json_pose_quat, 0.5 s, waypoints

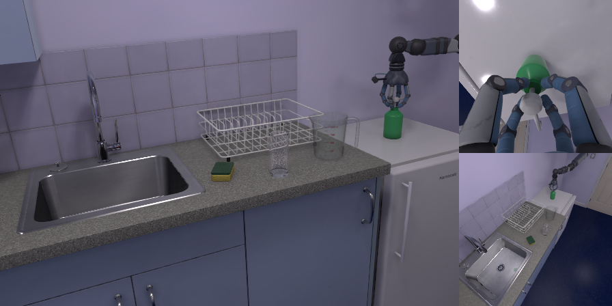R 550 -81 260, -1 1 -100, -71 -71 0, 32, tips 0 -25 146, 24 0 146, 0 23 146, -25 -1 146. Base. Camera 1395 1555 702, -6 -94 -35, -99 9 -6
{"arm": {"position": [0.550, -0.081, 0.260], "rotation": [0.003, -0.924, 0.382, 0.008], "gripper": 0.032, "thumb": [0.000, -0.025, 0.146], "index": [0.024, 0.000, 0.146], "middle": [0.000, 0.023, 0.146], "ring": [-0.025, -0.001, 0.146]}, "base": [0.000, 0.000, 0.000]}

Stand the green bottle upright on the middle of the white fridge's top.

{"arm": {"position": [0.555, -0.082, 0.340], "gripper": 0.065, "thumb": [0.000, -0.040, 0.146], "index": [0.041, 0.000, 0.146], "middle": [0.000, 0.040, 0.146], "ring": [-0.040, 0.000, 0.146]}}
